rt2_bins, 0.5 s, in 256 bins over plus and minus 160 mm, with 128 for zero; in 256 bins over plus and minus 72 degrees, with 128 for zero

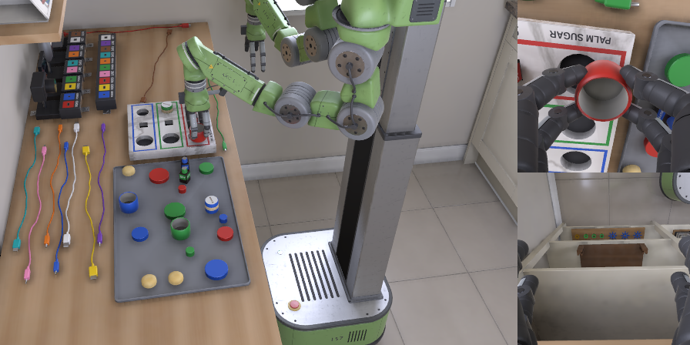R 188 -543 -4, 0 0 -100, 0 100 0, 126, tips 18 -74 147, 18 74 147, -18 74 147, -18 -74 147. L 446 -35 73, -1 1 -100, -10 100 1, 26, tips 19 21 146, 18 -22 146, -18 -23 146, -18 22 146. Base. Camera 545 1385 1157, -15 -74 -66, -98 17 3

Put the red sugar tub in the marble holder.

0 128 128 128 128 128 128 0 128 128 128 128 128 128 128 128 128 128 128 128 129 109 123 128 128 119 231 127 131 129 128 122 130 128 122 130 128 134 130 128 128 128
